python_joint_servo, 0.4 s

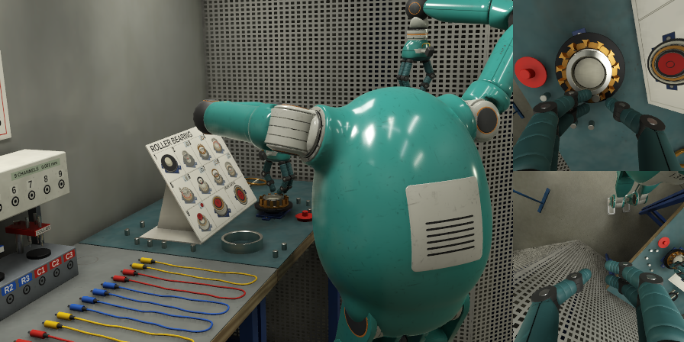R joints 1 135 36 106 138 -94 -49, 324 -297 365, 1 -1 -100, 6 100 -1, 19, tips 0 -19 145, 12 17 146, -12 17 146. L joints 93 41 -77 86 -90 84 91, 504 78 71, 1 1 -100, 89 45 1, 20, tips 0 18 146, 12 -17 146, -12 -20 147. Torso joints 476. Base. Camera -1209 794 577, 91 -34 -24, -36 -93 -3
right.servo_j([0.016, 2.358, 0.631, 1.858, 2.409, -1.642, -0.858])
right.gripper.move(0.019)
right.move_thumb(0.000, -0.019, 0.145)
right.move_index(0.012, 0.017, 0.146)
right.move_middle(-0.012, 0.017, 0.146)
left.servo_j([1.621, 0.716, -1.351, 1.498, -1.570, 1.471, 1.589])
left.gripper.move(0.020)
left.move_thumb(0.000, 0.018, 0.146)
left.move_index(0.012, -0.017, 0.146)
left.move_middle(-0.012, -0.020, 0.147)
torso.move(0.476)
base.move(0.000, 0.000, 0.000)

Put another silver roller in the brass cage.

right.move_index(0.012, 0.018, 0.147)
right.move_middle(-0.012, 0.018, 0.147)
left.servo_j([1.631, 0.724, -1.344, 1.506, -1.560, 1.483, 1.594])
left.move_thumb(0.000, 0.019, 0.146)
left.move_index(0.012, -0.018, 0.147)
left.move_middle(-0.012, -0.018, 0.147)
